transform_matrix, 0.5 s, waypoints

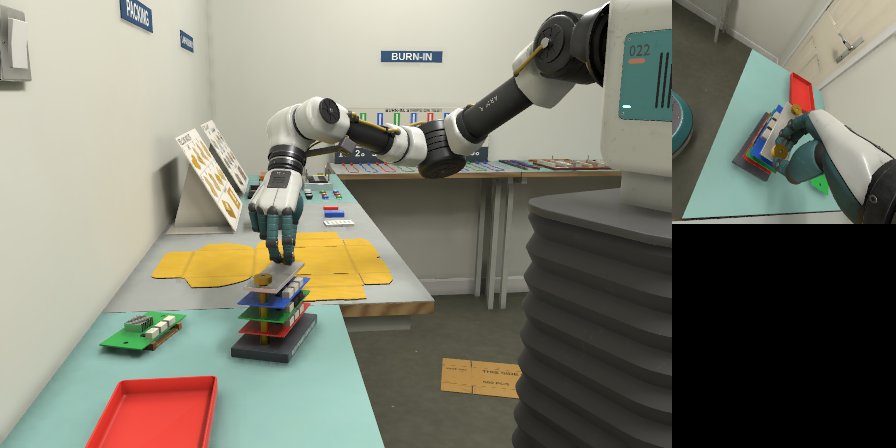R 430 -367 928, -1 0 -100, 60 80 0, 16, tips 15 32 124, 24 64 125, 5 62 124, -10 42 56, -22 41 51. Base. Camera 757 500 1190, -42 -88 -22, -90 43 0
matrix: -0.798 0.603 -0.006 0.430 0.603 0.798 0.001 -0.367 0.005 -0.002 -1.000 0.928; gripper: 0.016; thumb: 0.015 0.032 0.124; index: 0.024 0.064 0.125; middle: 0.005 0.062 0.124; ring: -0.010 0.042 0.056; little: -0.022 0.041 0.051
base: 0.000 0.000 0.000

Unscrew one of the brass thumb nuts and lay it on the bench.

matrix: -1.000 -0.012 -0.005 0.432 -0.012 1.000 0.000 -0.366 0.005 0.000 -1.000 0.928; gripper: 0.002; thumb: 0.017 0.054 0.116; index: 0.022 0.051 0.121; middle: 0.006 0.054 0.121; ring: -0.011 0.043 0.055; little: -0.022 0.042 0.051
